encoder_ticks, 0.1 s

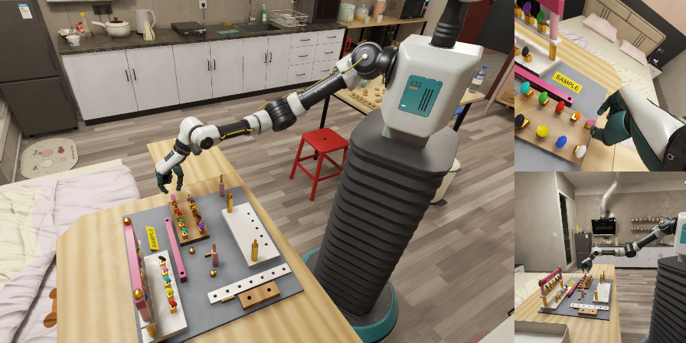R joints 27 42 59 37 -55 13, 520 -603 97, 8 13 -99, 86 -51 0, 14, tips 15 26 125, 15 67 125, 6 43 74, -10 40 66, -22 39 60. Torso joints 452. Base. Camera 1011 55 801, -66 -42 -62, -56 82 5
2358,2526,2719,2465,1423,2201,14,15,26,125,15,67,125,6,43,74,-10,40,66,-22,39,60,452,0,0,2048

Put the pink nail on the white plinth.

2364,2518,2698,2463,1437,2189,14,15,26,125,15,67,125,6,43,74,-10,40,65,-21,39,59,452,0,0,2048
